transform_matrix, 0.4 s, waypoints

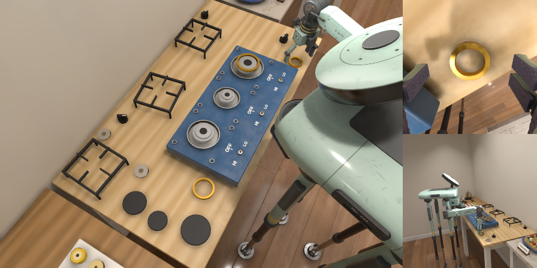R 496 -389 39, 0 0 -100, -28 -96 0, 104. Base. Camera 59 518 983, 38 -32 -87, -65 -76 0
matrix: 0.960 -0.282 0.000 0.496 -0.282 -0.960 0.000 -0.389 0.000 0.000 -1.000 0.039; gripper: 0.104
base: 0.000 0.000 0.000

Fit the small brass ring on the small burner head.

matrix: 0.959 -0.284 -0.003 0.496 -0.284 -0.959 0.001 -0.389 -0.003 0.000 -1.000 0.021; gripper: 0.076
